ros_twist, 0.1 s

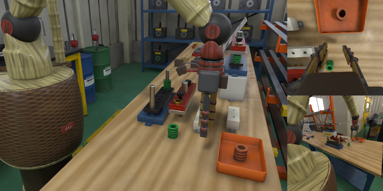R 707 108 79, 1 -1 -100, 20 -98 1, 50. Base. Camera 870 -489 430, -49 78 -39, 85 53 -1

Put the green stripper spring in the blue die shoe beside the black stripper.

twist: {linear: {x: -0.213, y: 0.010, z: -0.004}, angular: {x: 0.00, y: 0.00, z: 0.00}}
gripper: {position: 0.050}
cmd_vel: {linear: {x: 0.000, y: 0.000}, angular: {z: 0.00}}
